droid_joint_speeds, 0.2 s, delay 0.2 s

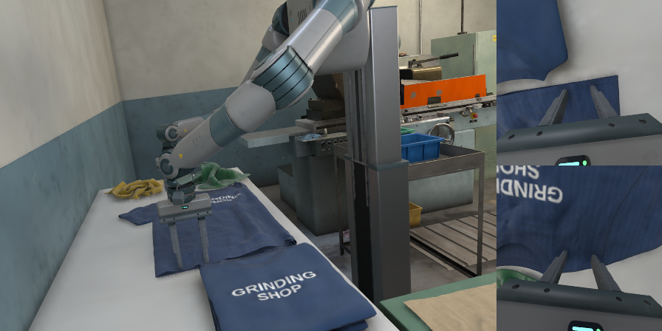R joints 29 29 -39 80 -141 88 -62, 586 -291 834, 0 0 -100, 100 0 0, 60. L joints 58 40 -95 79 68 -61 -44, 590 303 834, 0 0 -100, 100 -1 0, 56. Torso joints 940. Base. Camera 622 1247 1287, -21 -95 -23, -96 24 -11

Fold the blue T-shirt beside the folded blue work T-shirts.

[-0.04, 0.02, 0.00, 0.07, 0.00, 0.01, 0.03, 0.67, -0.01, 0.03, 0.00, 0.07, -0.03, 0.00, 0.05, 0.67, 0.000, 0.000, 0.000, 0.00]
